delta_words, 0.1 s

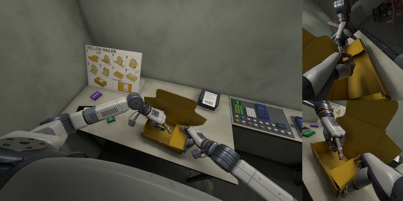R 164 609 220, -39 91 12, -8 -17 98, 73, tips 15 -13 123, 15 106 124, 6 44 74, -10 40 66, -22 39 59. L 44 609 282, 12 99 -4, -95 13 27, 0, tips 32 -78 94, 29 -110 121, 5 -40 64, -10 -38 59, -22 -37 54. Head 18 52. Camera 1533, 0 79 61, 100 0 0

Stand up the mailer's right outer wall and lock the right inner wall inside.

R down 1 tipaway 0 close 1t500501500i500500500m500500501r500500500l501500500 L right 20 up 2 near 3 tipnear 1 cw 1 tipright 4 open 1t500500500i500499500m500500500r500500500l500500500
